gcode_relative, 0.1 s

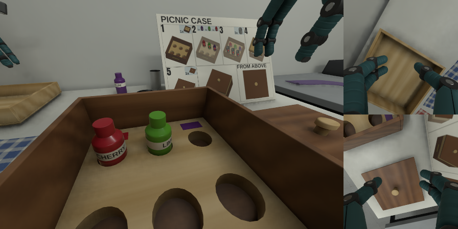R 443 -197 979, 0 0 -100, 100 1 0, 73, tips 0 -46 146, 12 45 147, -12 45 146. L 587 487 943, 14 -15 -98, -70 -71 0, 50, tips 0 35 145, 12 -33 147, -12 -33 147. Base. Head 0 30. Camera 193 1 988, 87 0 -50, 0 -100 0

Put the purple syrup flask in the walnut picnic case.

T1 G91 G1 X0.0 Y0.0 Z0.0 A0.0 B0.0 C0.0 S73.6
T2 G91 G1 X0.0 Y0.0 Z0.0 A0.0 B0.0 C0.0 S50.6
M100 (base) 2.6 -13.9 -2.2
